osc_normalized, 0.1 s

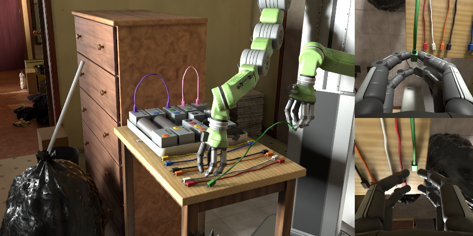R 634 -170 60, 16 -9 -98, 49 87 0, 14, tips 18 -15 147, 18 15 146, -18 15 147, -18 -15 147. L 318 12 169, 12 -7 -99, -50 -87 0, 9, tips 18 13 146, 18 -12 146, -18 -6 144, -18 6 144. Base. Camera 1674 410 636, -78 -54 -31, -56 83 0

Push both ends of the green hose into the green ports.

[-0.002, 0.002, -0.015, 0.000, 0.000, 0.000, 0.78, 0.000, 0.000, 0.000, 0.000, 0.000, 0.000, 0.000, 0.000, 0.000, 0.000, 0.000, 0.000, 0.000, 0.000, 0.000, 0.000, 0.000, 0.000, 1.00, 0.000, 0.000, 0.000, 0.000, 0.000, 0.000, 0.000, 0.000, 0.000, 0.000, 0.000, 0.000, 0.000, 0.000, 0.000]
